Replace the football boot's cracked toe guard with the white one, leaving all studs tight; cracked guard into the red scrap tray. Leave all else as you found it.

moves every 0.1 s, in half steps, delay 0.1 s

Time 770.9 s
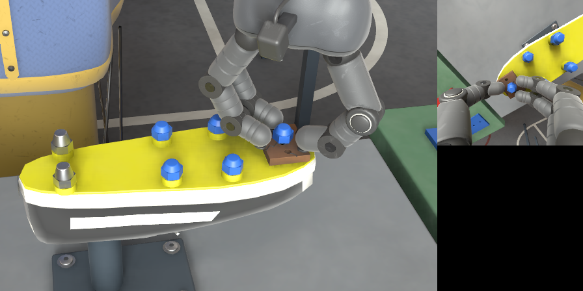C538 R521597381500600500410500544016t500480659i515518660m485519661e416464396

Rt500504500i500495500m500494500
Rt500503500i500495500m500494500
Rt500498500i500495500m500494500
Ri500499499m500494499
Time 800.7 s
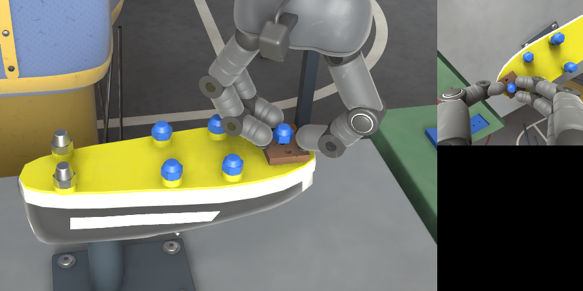C538 R521597381500600500410500544019t500479658i515519660m485521660e417463397

Rm500499501
Rm500499500
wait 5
Rt500505500i500496500m500496500
Rm500495500
Rt500505500i500495500m500495500
Rt500504500i500495500m500495500
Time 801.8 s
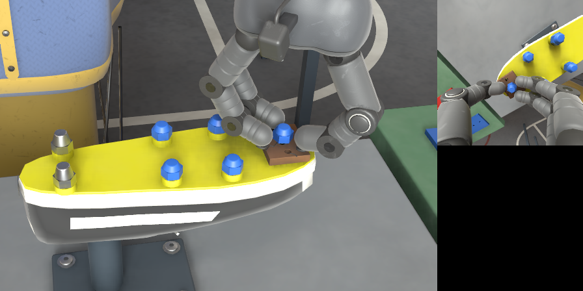C538 R521597381500600500410500544013t500482659i515517660m485517660e417463397

Rt500503500i500495500m500495500
Rt500503500i500495500m500495500
Rt500499500i500495501m500495500
Ri500501500m500494499
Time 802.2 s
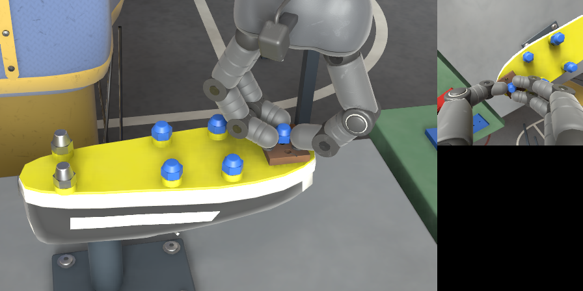C538 R521597381500600500410500544005t500485659i515512660m485512661e417463397

Rt500501499i500500499m500499499
Rt500504498i500499498m500499498
Rt500506497i500496498m500498498
Rt500503498i500498499m500498499
Rt500499500i500499500m500499500
Rt500498501i500501501m500500501
Rt500497500i500503500m500502500
Rt500496500i500505500m500504500
